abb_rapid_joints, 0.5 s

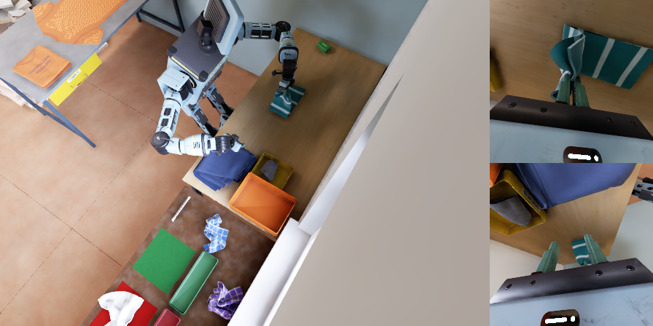R joints 112 72 -84 107 117 -72 -51, 469 -294 225, 8 56 -82, -99 14 0, 50. L joints 101 43 -74 104 83 -87 58, 515 171 165, 10 -18 -98, 3 98 -18, 7. Torso joints 437. Base. Camera 942 -899 1725, -23 32 -92, 85 53 -3
T_ROB_R: MoveAbsJ [111.7,72.3,-83.9,106.8,117.2,-71.5,-50.8], vmax, fine, tool0;
T_ROB_R: g_MoveTo 49.6;
T_ROB_L: MoveAbsJ [100.9,42.6,-74.3,103.8,83.5,-87.2,58.2], vmax, fine, tool0;
T_ROB_L: g_MoveTo 6.5;
Set_torso [436.9];
Set_base [0.0,0.0,0.0];

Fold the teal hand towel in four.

T_ROB_R: MoveAbsJ [111.5,72.2,-84.0,106.7,117.2,-71.4,-50.9], vmax, fine, tool0;
T_ROB_L: MoveAbsJ [94.5,53.9,-71.1,102.3,90.8,-77.8,44.0], vmax, fine, tool0;
T_ROB_L: g_MoveTo 4.9;
Set_torso [437.7];
Set_base [0.0,0.2,0.0];
